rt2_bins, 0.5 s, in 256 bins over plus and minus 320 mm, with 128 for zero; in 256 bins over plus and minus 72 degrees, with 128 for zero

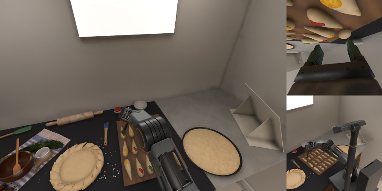R 698 140 97, 51 -37 -77, 57 82 -2, 70. Base. Camera 29 159 739, 84 -8 -54, -9 -100 0

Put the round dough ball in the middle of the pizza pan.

0 163 122 122 120 115 161 65 128 128 128
